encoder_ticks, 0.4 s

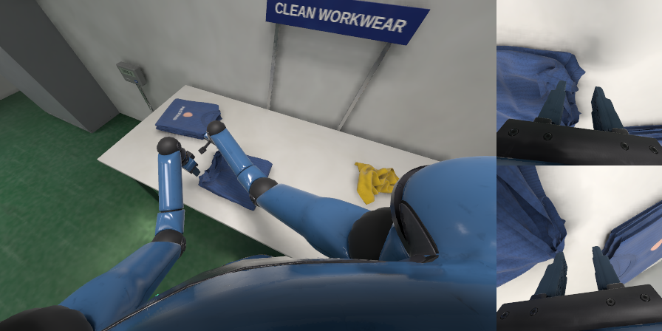R joints -19 38 62 -5 -70 61, 728 -5 925, 49 9 -87, 56 73 39, 40. L joints -8 22 93 6 -105 -37, 586 119 926, 16 -13 -98, 73 68 3, 40. Torso joints 702. Base. Head -15 56. Camera 99 -18 1615, 54 -14 -83, -26 -97 0
1827,2480,2749,1996,1248,2745,40,1954,2301,3104,2118,857,1631,40,702,0,0,2048,1878,2685

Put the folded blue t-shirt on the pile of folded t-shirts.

1865,2446,2820,2023,1140,2690,45,1887,2263,3152,2104,848,1721,45,702,0,0,2048,1879,2685
